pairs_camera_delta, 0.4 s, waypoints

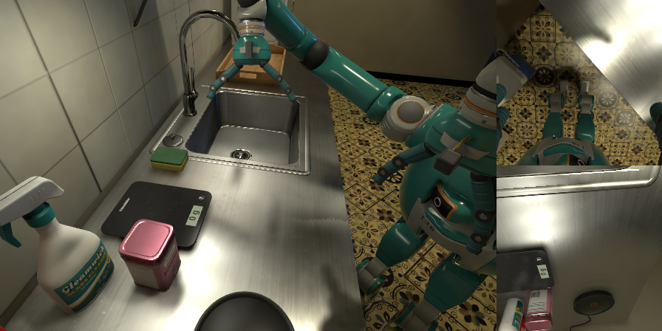R 7 -157 660, -1 95 31, 99 5 -14, 126, tips 0 -102 126, 12 101 129, -12 101 129. L 263 58 395, -5 76 65, -58 -54 60, 126, tips 0 75 145, 12 -74 147, -12 -74 147. Camera 1434, 4 -76 -65

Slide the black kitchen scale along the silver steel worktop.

R: position x=-76 y=+83 z=+8 rotation rx=+0.9 ry=-23.6 rz=-9.1 thumb thumb_x=+0 thumb_y=+1 thumb_z=+1 index index_x=+0 index_y=+1 index_z=-1 middle middle_x=+0 middle_y=+1 middle_z=-1 | L: position x=+0 y=+0 z=+0
